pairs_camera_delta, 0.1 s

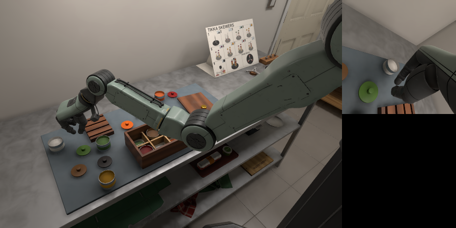R -359 62 850, -8 65 76, -100 -3 -9, 0, tips 19 44 149, 21 69 151, 8 52 90, -13 49 80. Base. Camera 704, 5 -77 -64

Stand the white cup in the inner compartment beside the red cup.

position x=-46 y=+7 z=-3 rotation rx=+0.2 ry=-0.8 rz=+0.3 thumb thumb_x=+0 thumb_y=+1 thumb_z=+0 index index_x=+0 index_y=+0 index_z=+0 middle middle_x=+0 middle_y=+0 middle_z=+0 ring ring_x=+0 ring_y=+0 ring_z=+0 | base forward=+0 left=+0 turn_left=+0.0
